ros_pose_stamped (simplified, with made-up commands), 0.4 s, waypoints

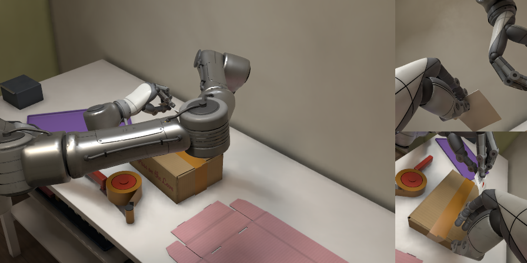R 691 -192 206, -8 -20 -98, 7 98 -21, 27, tips 15 29 134, 25 72 135, 6 73 135, -11 73 132. L 679 -41 245, 82 -6 -57, -57 5 -82, 0, tips 17 -43 134, 26 -54 136, 6 -56 134, -11 -49 130. Base. Camera -232 -1059 1046, 60 59 -55, 71 -71 1
right_pose: {position: {x: 0.6910, y: -0.1919, z: 0.2059}, orientation: {x: -0.040, y: -0.993, z: 0.102, w: 0.037}}
right_gripper: {position: 0.0267}
right_thumb: {thumb_x: 0.0151, thumb_y: 0.0294, thumb_z: 0.1338}
right_index: {index_x: 0.0247, index_y: 0.0720, index_z: 0.1352}
right_middle: {middle_x: 0.0061, middle_y: 0.0727, middle_z: 0.1351}
right_ring: {ring_x: -0.0110, ring_y: 0.0728, ring_z: 0.1315}
left_pose: {position: {x: 0.6785, y: -0.0406, z: 0.2454}, orientation: {x: -0.602, y: 0.652, z: -0.338, w: 0.314}}
left_gripper: {position: 0.0000}
left_thumb: {thumb_x: 0.0173, thumb_y: -0.0427, thumb_z: 0.1337}
left_index: {index_x: 0.0257, index_y: -0.0537, index_z: 0.1356}
left_middle: {middle_x: 0.0057, middle_y: -0.0555, middle_z: 0.1337}
left_ring: {ring_x: -0.0110, ring_y: -0.0486, ring_z: 0.1302}
base: {forward: 0.0000, left: 0.0000, turn_left: 0.000}

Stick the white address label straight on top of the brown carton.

right_pose: {position: {x: 0.6910, y: -0.1907, z: 0.2061}, orientation: {x: -0.040, y: -0.993, z: 0.103, w: 0.037}}
right_gripper: {position: 0.0273}
right_thumb: {thumb_x: 0.0151, thumb_y: 0.0284, thumb_z: 0.1340}
right_index: {index_x: 0.0249, index_y: 0.0726, index_z: 0.1354}
right_middle: {middle_x: 0.0061, middle_y: 0.0732, middle_z: 0.1353}
right_ring: {ring_x: -0.0110, ring_y: 0.0722, ring_z: 0.1310}
left_pose: {position: {x: 0.6786, y: -0.0393, z: 0.2455}, orientation: {x: -0.602, y: 0.652, z: -0.338, w: 0.313}}
left_thumb: {thumb_x: 0.0123, thumb_y: -0.0567, thumb_z: 0.1287}
left_index: {index_x: 0.0231, index_y: -0.0453, index_z: 0.1322}
left_middle: {middle_x: 0.0062, middle_y: -0.0495, middle_z: 0.1304}
left_ring: {ring_x: -0.0113, ring_y: -0.0487, ring_z: 0.1303}
base: {forward: 0.0000, left: -0.0002, turn_left: 0.000}
